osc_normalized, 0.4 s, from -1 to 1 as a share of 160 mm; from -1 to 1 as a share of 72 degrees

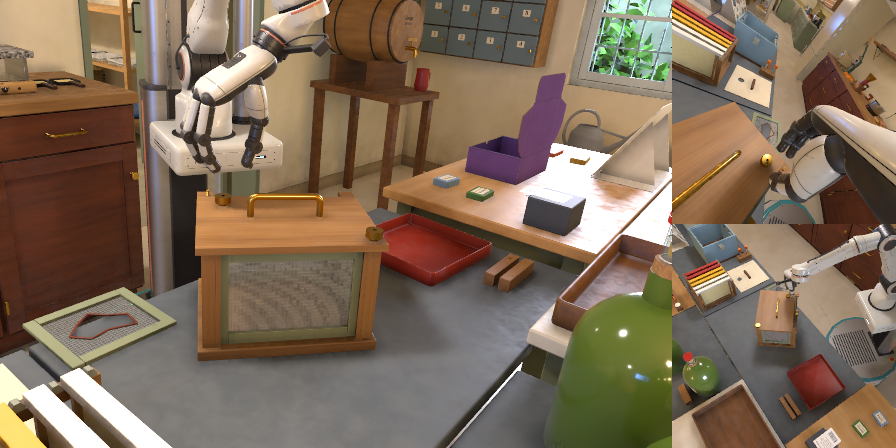R 632 -128 1003, -3 3 -100, 0 -100 -3, 40, tips 22 36 177, 30 97 178, 6 97 178, -18 98 173, -39 100 155. Base. Camera 1534 -450 1282, -79 48 -38, 49 87 8

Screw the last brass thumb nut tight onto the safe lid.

[0.019, -0.146, -0.118, 0.000, -0.008, 0.205, 0.41, 0.000, 0.000, 0.000, 0.000, 0.000, 0.000, 0.000, 0.000, 0.000, 0.000, 0.000, 0.000, 0.000, 0.000, 0.000, 0.000, 0.000, 0.000]
